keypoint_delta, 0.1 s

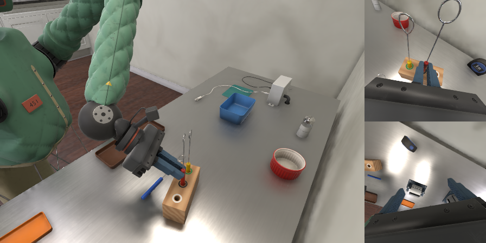R -94 232 -15, 0 100 0, -3 0 -100, 110. L 1 384 303, 80 57 -17, -21 0 -98, 10. Camera 492, 1 61 79, 100 -2 0

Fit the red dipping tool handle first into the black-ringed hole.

R500500500500500500500500500 L501513500501499509497499490
